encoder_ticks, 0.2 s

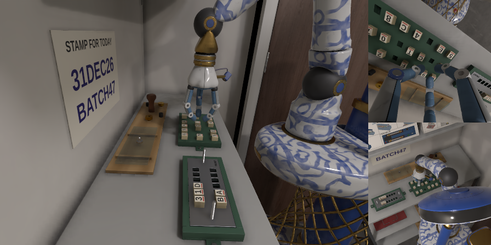R joints -18 11 -14 119 4 49 -89, 431 37 79, 1 1 -100, -1 100 1, 23, tips 0 -19 146, 17 10 146, -16 10 146. Torso joints 479. Base. Camera 492 611 307, -3 -91 -40, -100 0 5
1842,2178,1887,3405,2099,2607,1033,23,0,-19,146,17,10,146,-16,10,146,479,0,0,2048

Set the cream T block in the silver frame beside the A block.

1859,2189,1820,3423,2117,2586,939,23,0,-20,146,17,10,146,-17,10,146,478,0,0,2048
